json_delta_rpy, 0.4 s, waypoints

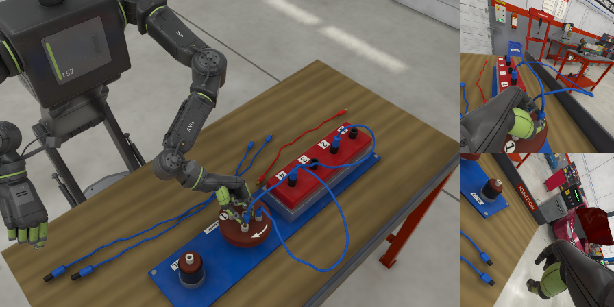R 433 -333 222, 0 -34 -94, 100 2 -1, 19, tips 15 23 124, 15 71 125, 7 43 74, -10 40 66, -21 39 59. L 669 71 158, 75 -8 -66, -12 -99 -2, 2, tips 16 -35 124, 16 -60 126, 7 -45 62, -10 -43 56, -22 -42 51. Base. Camera 1041 -313 1004, -49 44 -76, 67 75 0

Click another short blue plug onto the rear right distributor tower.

{"right": {"position": {"x": 0.1, "y": 0.0, "z": 0.0}, "thumb": {"thumb_x": 0.3, "thumb_y": -0.7, "thumb_z": -0.1}, "index": {"index_x": 0.0, "index_y": 0.4, "index_z": -0.1}, "middle": {"middle_x": 0.0, "middle_y": 0.1, "middle_z": 0.2}, "ring": {"ring_x": 0.0, "ring_y": 0.1, "ring_z": -0.4}, "little": {"little_x": 0.2, "little_y": 0.0, "little_z": 0.1}}, "left": {"position": {"x": -2.0, "y": 0.3, "z": -1.5}, "rotation": {"roll": 2.0, "pitch": 0.3, "yaw": 0.0}, "grip": 0.00, "thumb": {"thumb_x": -0.5, "thumb_y": -13.4, "thumb_z": -4.2}, "index": {"index_x": 2.9, "index_y": 15.1, "index_z": -5.1}, "middle": {"middle_x": -0.1, "middle_y": 0.0, "middle_z": 0.8}, "ring": {"ring_x": -0.1, "ring_y": -0.2, "ring_z": -0.4}, "little": {"little_x": 0.4, "little_y": 0.0, "little_z": 0.0}}, "base": {"forward": 0.0, "left": 0.1, "turn_left": 0.0}}
